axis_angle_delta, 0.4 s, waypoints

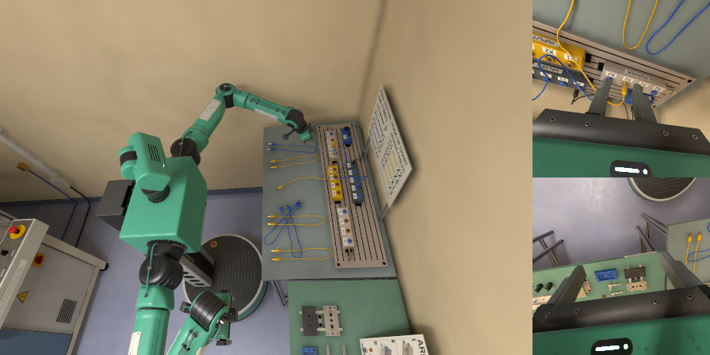R 299 -386 373, 0 0 -100, 0 100 0, 110. L 636 472 177, 41 6 -91, -17 98 -1, 32. Base. Camera 527 -484 1298, -10 55 -83, 99 0 -12

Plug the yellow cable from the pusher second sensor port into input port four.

right position: 0.0 0.0 0.0
left position: -6.5 -6.1 -0.7; rotation: -0.21 0.94 0.28 25.9
base: 0.0 0.0 0.0
